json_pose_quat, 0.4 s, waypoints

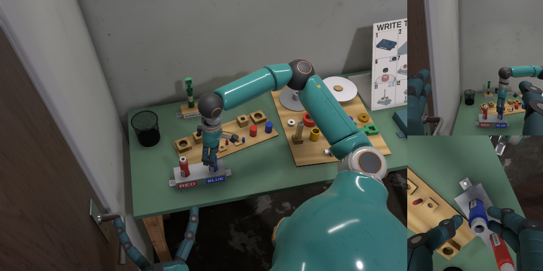R 484 -65 118, 0 1 -100, -39 92 1, 35, tips 0 -27 146, 12 26 147, -12 25 147. L 317 295 428, 77 -63 11, -63 -78 -3, 126, tips 0 75 145, 12 -74 147, -12 -74 147. Base. Camera 11 456 1068, 45 -46 -77, -76 -65 -6
{"right": {"position": [0.484, -0.065, 0.118], "rotation": [0.001, 0.198, -0.980, -0.005], "gripper": 0.035, "thumb": [0.000, -0.027, 0.146], "index": [0.012, 0.026, 0.147], "middle": [-0.012, 0.025, 0.147]}, "left": {"position": [0.317, 0.295, 0.428], "rotation": [0.239, 0.626, -0.233, 0.705], "gripper": 0.126, "thumb": [0.000, 0.075, 0.145], "index": [0.012, -0.074, 0.147], "middle": [-0.012, -0.074, 0.147]}, "base": [0.000, 0.000, 0.000]}

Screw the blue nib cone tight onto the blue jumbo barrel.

{"right": {"position": [0.486, -0.064, 0.117], "rotation": [0.002, 0.581, -0.814, -0.005], "middle": [-0.012, 0.026, 0.147]}}
